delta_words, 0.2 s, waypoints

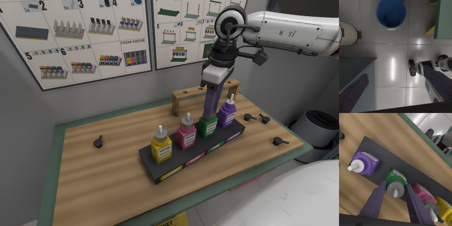R 135 340 391, 0 100 0, -56 0 -83, 44. L -400 408 -122, 0 100 0, 85 0 53, 128. Base. Head -32 42. Camera 507, 0 67 75, 100 0 0

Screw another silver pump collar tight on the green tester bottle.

R right 0 tipaway 0 close 23 L right 0 B500500500
